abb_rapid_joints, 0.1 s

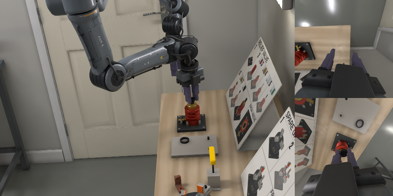R joints 4 -2 -49 87 48 -91 59, 345 7 142, 0 0 -100, -85 -53 0, 22. L joints 23 56 -65 108 -63 -41 -70, 284 280 132, 0 0 -100, 22 98 0, 56. Torso joints 718. Base. Camera 366 -1561 1043, -11 87 -49, 99 6 -11
T_ROB_R: MoveAbsJ [3.6,-2.3,-49.4,86.7,48.4,-91.4,58.8], vmax, fine, tool0;
T_ROB_R: g_MoveTo 22.3;
T_ROB_L: MoveAbsJ [22.6,55.9,-65.1,107.7,-62.6,-41.0,-69.6], vmax, fine, tool0;
T_ROB_L: g_MoveTo 55.6;
Set_torso [718.3];
Set_base [0.0,0.0,0.0];

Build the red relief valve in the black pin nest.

T_ROB_R: MoveAbsJ [5.5,-4.4,-52.4,84.6,49.2,-92.2,61.1], vmax, fine, tool0;
T_ROB_R: g_MoveTo 0.0;
Set_base [0.0,0.2,0.0];
